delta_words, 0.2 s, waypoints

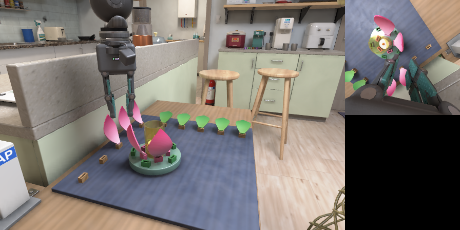R -125 172 489, 0 100 0, -97 0 -25, 27. Base. Camera 331, 0 37 93, 100 -1 0

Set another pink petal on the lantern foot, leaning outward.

R left 27 down 4 away 34 cw 19 tipleft 1 B500500500
